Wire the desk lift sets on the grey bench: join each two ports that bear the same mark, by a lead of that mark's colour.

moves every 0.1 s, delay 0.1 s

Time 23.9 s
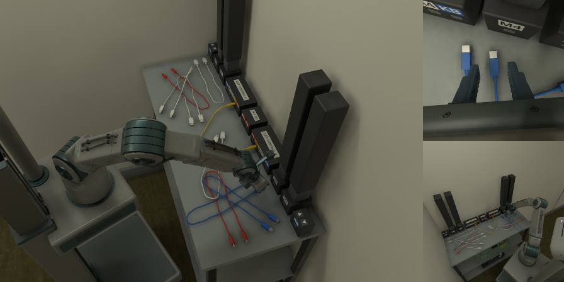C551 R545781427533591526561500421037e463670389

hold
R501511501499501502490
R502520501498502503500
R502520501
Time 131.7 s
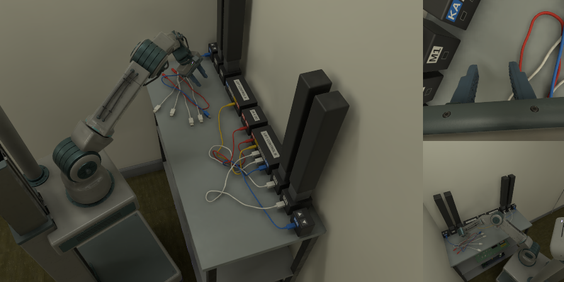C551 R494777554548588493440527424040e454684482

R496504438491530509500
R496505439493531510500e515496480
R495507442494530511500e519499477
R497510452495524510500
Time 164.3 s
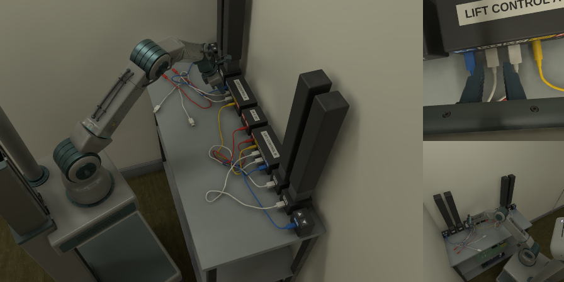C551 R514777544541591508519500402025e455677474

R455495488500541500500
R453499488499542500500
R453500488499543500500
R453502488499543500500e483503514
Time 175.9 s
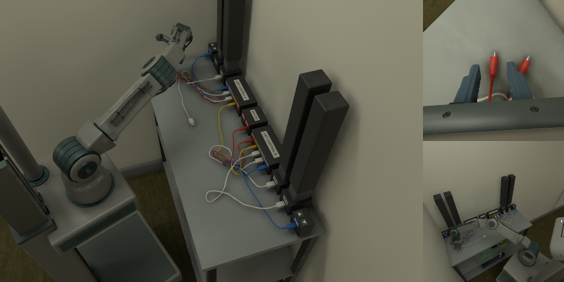C551 R455783580471595509530500595035e459706490

hold
R500500500
R499502500499503498490
R499506499497508493500
R499510499495512489500
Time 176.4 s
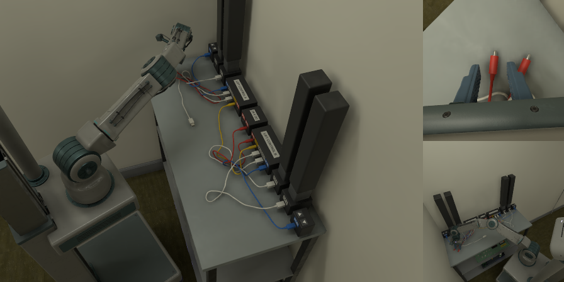C551 R455783580472596509532500595026e458705490

R498510499495513487500
R499510500496510490500e489496507
R500511499e497504505
R501510500
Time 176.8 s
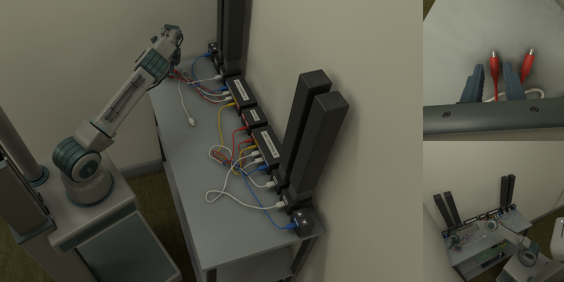C551 R455787579489599506547500588025e453701493

R500506500500500500500
hold
R500501500
R500500500500500500475
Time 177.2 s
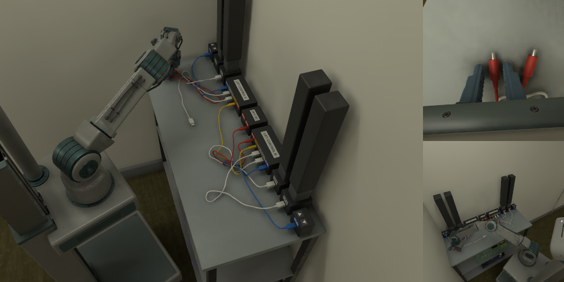C551 R455790579490599506548500588025e453703493

R500500500
hold
hold
hold
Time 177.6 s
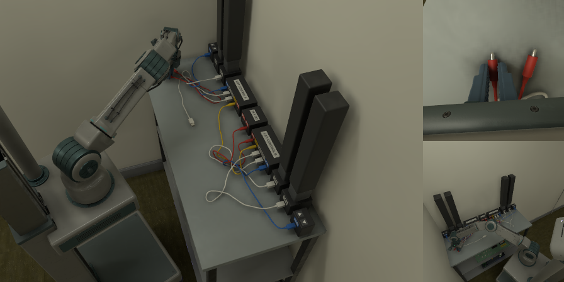C551 R455790579490599506548500588011e453703493

hold
R500490499
R501480497500501500500
R504473488500510501500
R508472475501521502500
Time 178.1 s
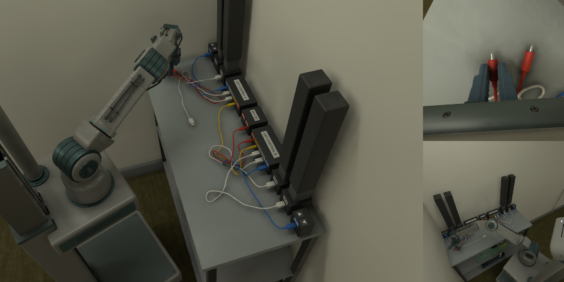C551 R455785578490599506550500586011e453700492

R513474462501528502500
R515478453501531502500
R517485450502532502500
R519490449502533502500
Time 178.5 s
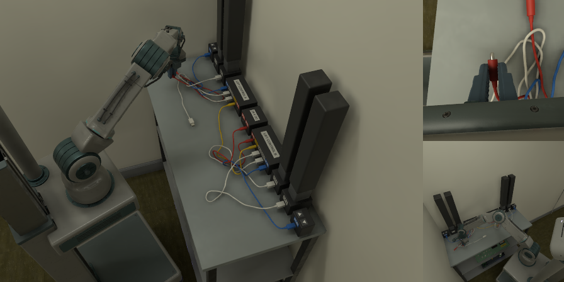C551 R461774561491599513582500557011e456681477

R523493449501533501500
R526495451502533501500
R530497454502533501500
R534498456502532500500
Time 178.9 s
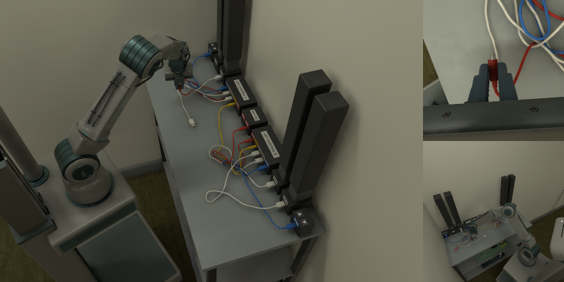C551 R471771539498598520599500510011e453665460

R538499459502532500500
R540500461502533499500
R543502464502533499500e497493489
R545505467502532499500
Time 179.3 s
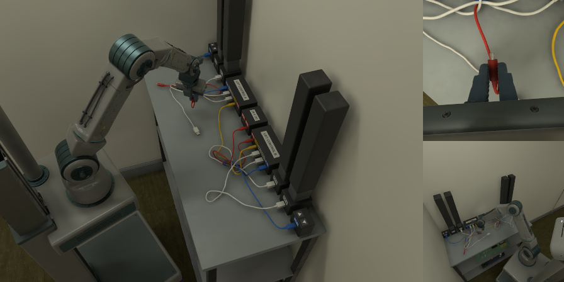C551 R488771522509597523592500461011e449658451

R547508470501532498500
R548511473501533498500
R548514477501533497500
R547518480501532497500
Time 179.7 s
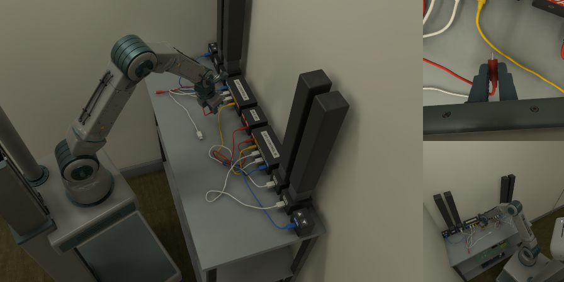C551 R509775509522596518562500422011e450659451

R539517485501526497500
R529514490500519498500
R516508495500510499500
R505503498500503499500
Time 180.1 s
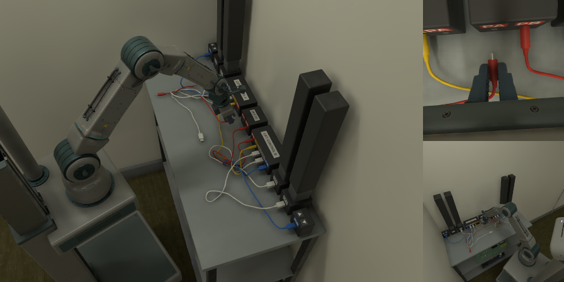C551 R524782503529595510531500405011e454665459

hold
hold
hold
R507501502499499500500
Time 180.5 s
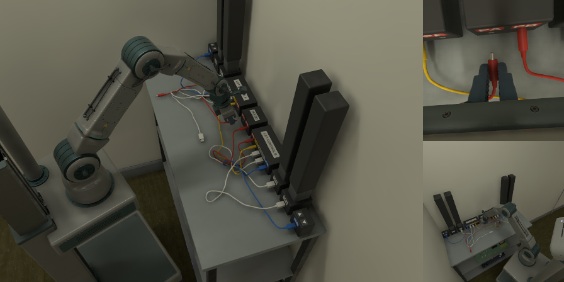C551 R524782503530595510530500405011e454666460

R513502504
R514505504499499500500
R510505502
R506505501
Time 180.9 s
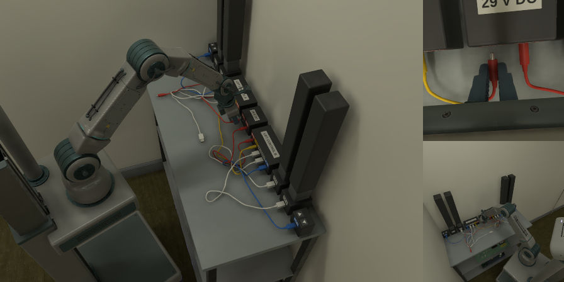C551 R529784504530595509531499405011e457669461

R506503501
R506502501
R505500502
R504500502
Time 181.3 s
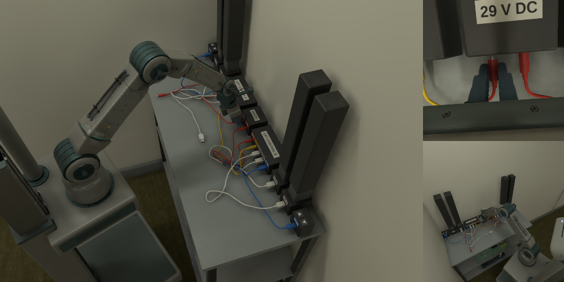C551 R531785505530595509531499405011e459671461

hold
hold
R504500501
R506500502
R510500503
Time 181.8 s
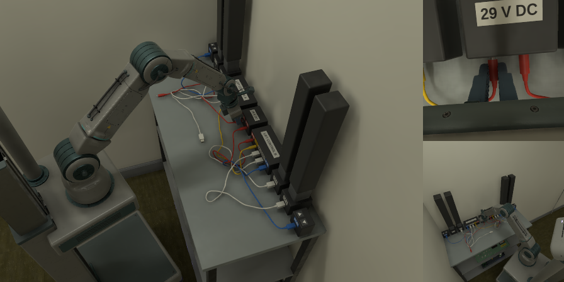C551 R531785505529595508531499405011e459672461

R513500505
R513500505
R509500503
R506500501
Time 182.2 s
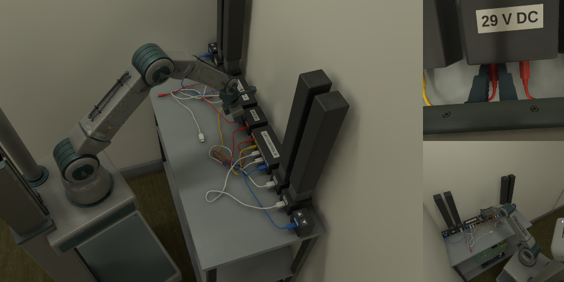C551 R533785505528596507531498405011e461673461

R501500500
R500500499
R499500499
hold
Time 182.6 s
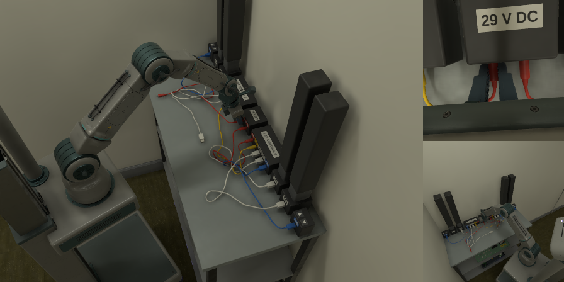C551 R533785505530595509532499405011e460672461

R499499499
hold
R499499499
R499499499500500500510
R499499499500500500508
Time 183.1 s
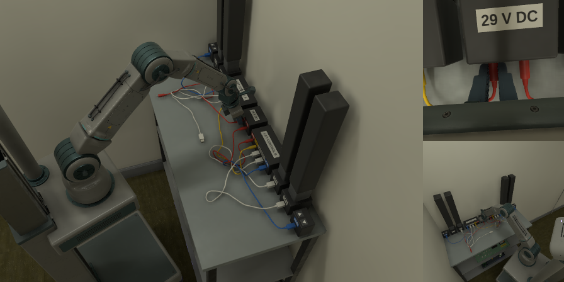C551 R533785505530595509531499405011e460672461

hold
hold
hold
hold
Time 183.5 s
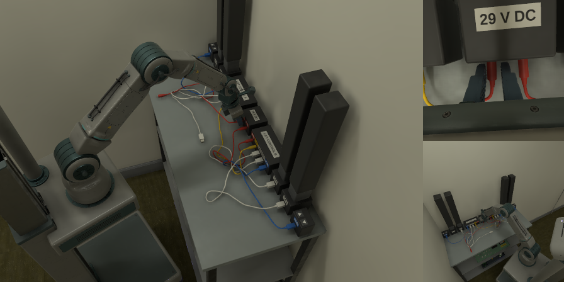C551 R532785505530595509531499405019e460672461

hold
hold
R496489499
R492479499500498500500
R485476504500486500500
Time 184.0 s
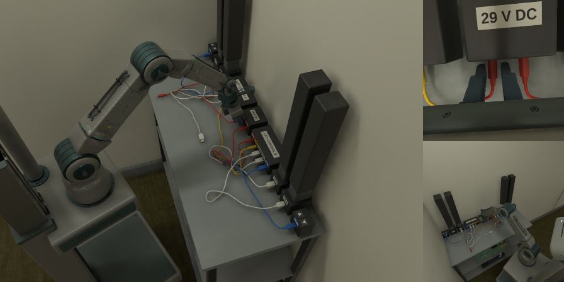C551 R532783505530595509532499405019e459670461

R478479510500473500516
R469485516501463500500
R462490520501458500500
R459494522500456500500
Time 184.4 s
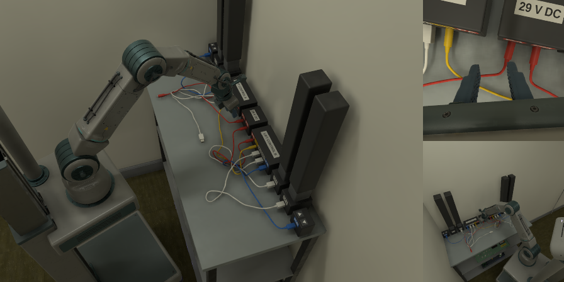C551 R522774509525595519563499422035e457663451

R458496523500456501500e514504476
R457498523500456501500e518509480
R458499522501456501500
R458501523501456501500
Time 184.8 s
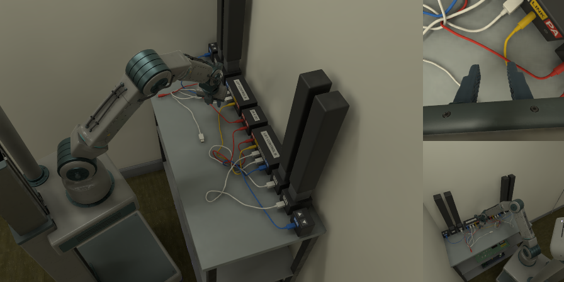C551 R504772519508595530598499478035e461664441

R458502523500456500500
R457503522500456500500
R457503522500456501500
R458504522500456501500
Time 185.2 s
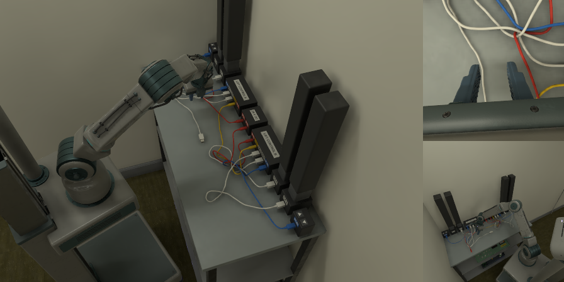C551 R485773529487595528590499543035e469672441

R459505522501456500500
R459506522501456500500
R459508521500456500500
R459510521500456500500
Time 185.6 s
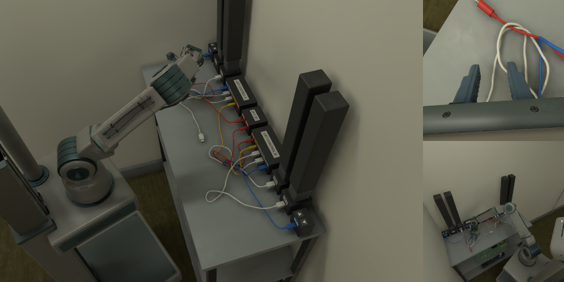C551 R467775539472595514543500590035e474683451

R460512520500458500500
R469514516500465500500
R480514511500474500500
R491508505500486500500e498513512
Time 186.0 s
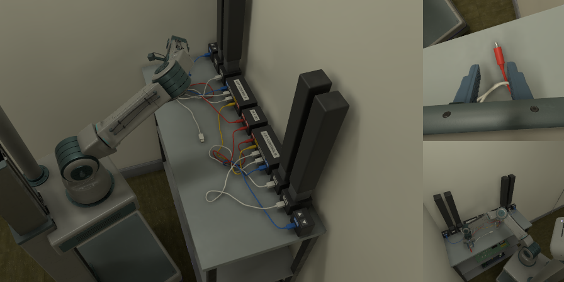C551 R450780547470595494483500599035e471694468

R497502501
R500500499501500500500
hold
hold
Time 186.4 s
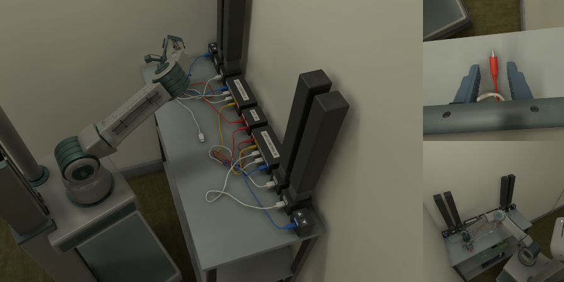C551 R448783549470595491471500596035e471697472

R499509499500501500490
R499518499500502499500
R499519499
R500513500
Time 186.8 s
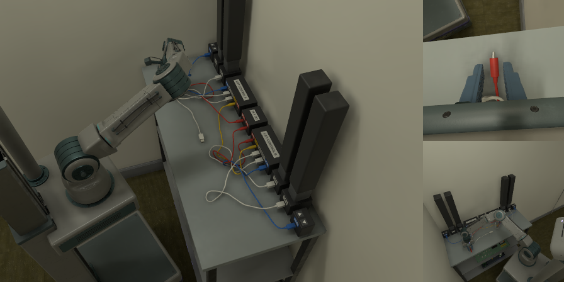C551 R448787548471595491472500596025e471698472

R500508500
R500504500
R500502500
hold
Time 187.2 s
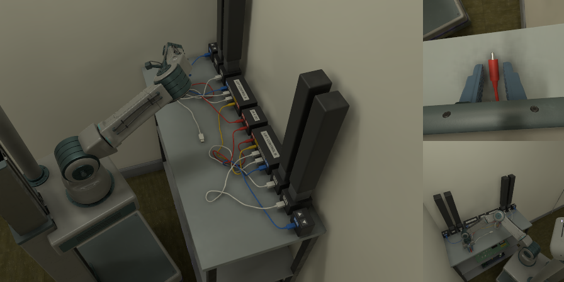C551 R448791548471595492472500596025e472700473

R500500500500500500475
hold
hold
hold
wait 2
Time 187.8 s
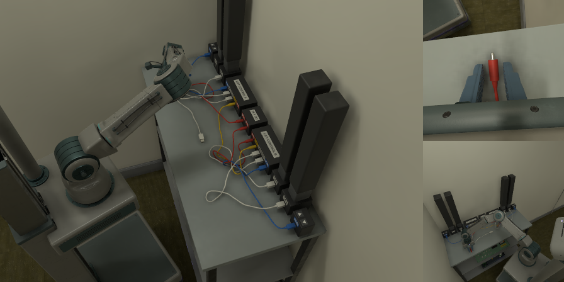C551 R447791548471595492472500596016e472700473

hold
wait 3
R500490499
R501481499500502500500
R506477497500511500500
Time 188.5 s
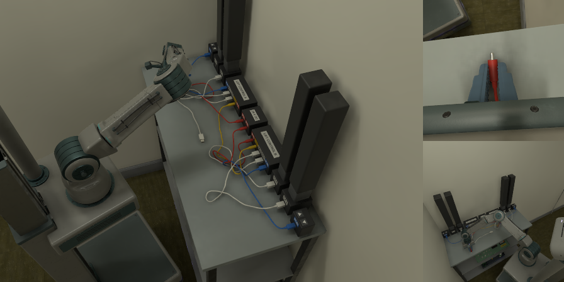C551 R447789548471595492472500596011e471699472

R511477494500522500500
R517476490500530500500
R521476488500535500500
R524478487500536500500e500473468
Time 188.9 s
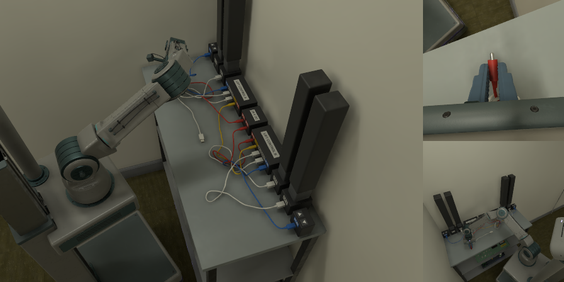C551 R452779546470595501502500600011e472690464

R525481486499536501500
R527484485499536501500
R529486485500536500500
R530489485500536500500
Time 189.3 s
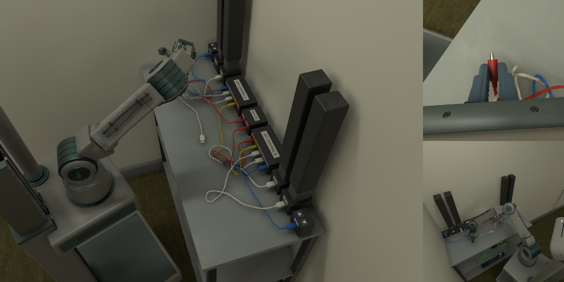C551 R463771540474595516554500584011e470678451

R531492484500536500500
R531496485500536500500
R531498485499536500500
R532501485499536500500
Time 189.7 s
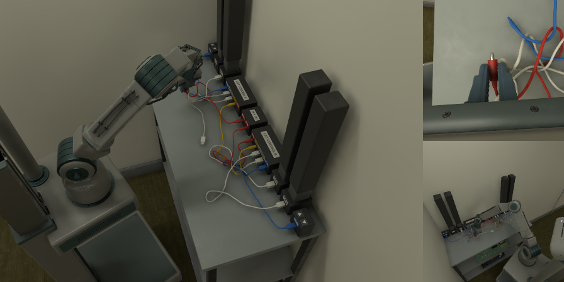C551 R477767533487595528590500543011e464667443

R532503486500536500500
R532506487500536500500
R532509487499536499500
R532511489499536499500
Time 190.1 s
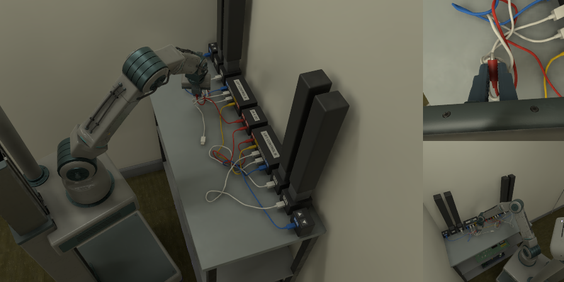C551 R491768527503595531599501490011e458662444

R532512490500536500500
R532513490500536500500
R531516491499536500500
R530517493499536499500
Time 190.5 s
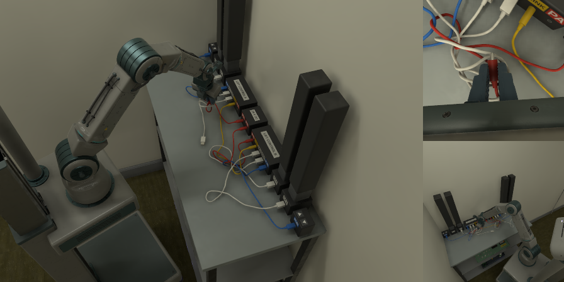C551 R505773522518595525579501439011e453661453

R529518494500535499500
R524515496500529499500
R517512497500522500500
R509506499500512500500
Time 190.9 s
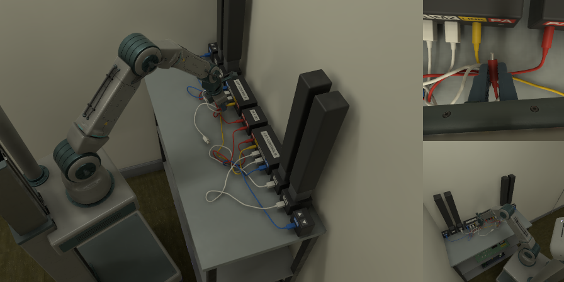C551 R517780519528595513540500409011e451667466

hold
hold
R499500499500500500500
hold
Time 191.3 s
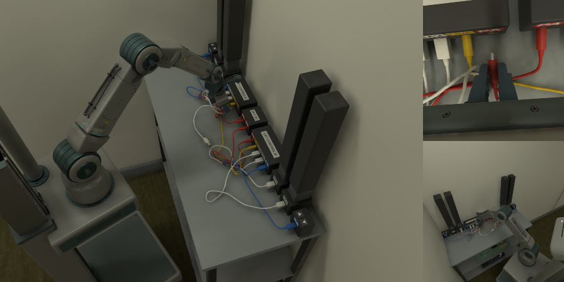C551 R519782519530595510530500405011e451669469

R502501501
R509501503499500499500
R514503504e508509502
R512505504e509509501
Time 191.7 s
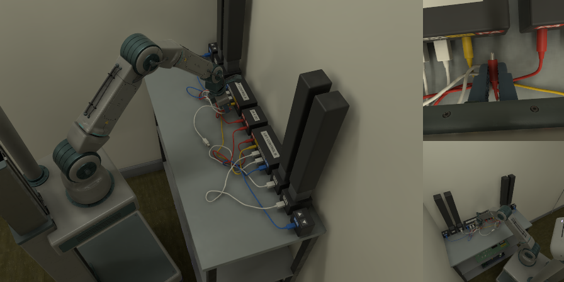C551 R521782519530595509530500405011e452670469

R509506502e507507501
R507504502e505505501
R506503501
R505502501
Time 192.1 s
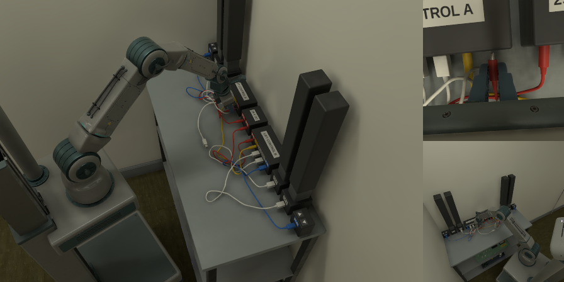C551 R525784521530595509530499405011e455674470

R505500502
hold
hold
R504500502
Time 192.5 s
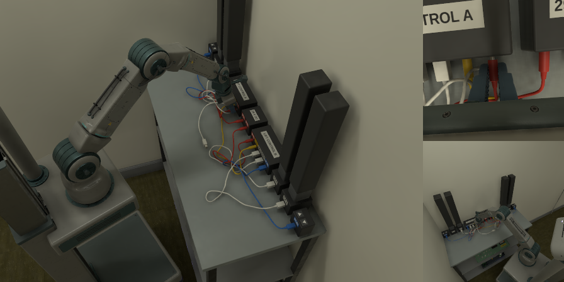C551 R526785521530595508530499405011e456675470

R506500502
R511500504
R514500504
R514500504
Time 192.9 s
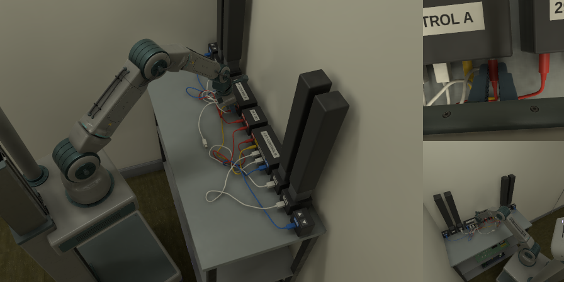C551 R527785521529595508530499405011e457676470

R510500503
R506500501
R502500500
R500500499
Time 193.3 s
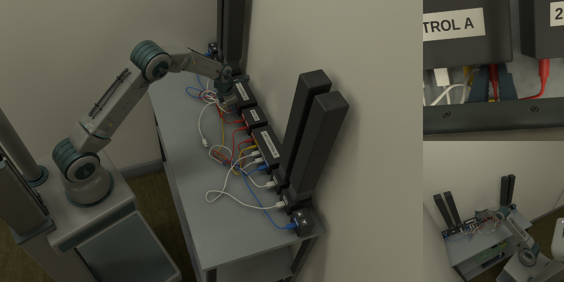C551 R528785521529595508530499405011e458676470

R499500499
hold
R499500500
hold
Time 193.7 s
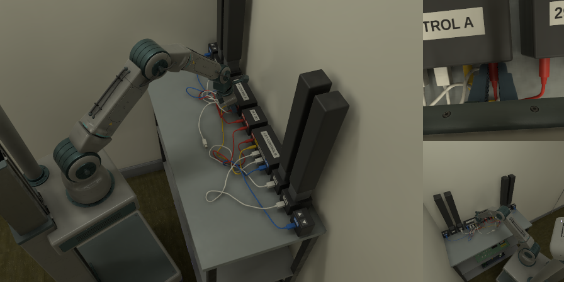C551 R528785521530595509531499405011e457675470

hold
hold
R500499499500500500510
R499499499500500500508
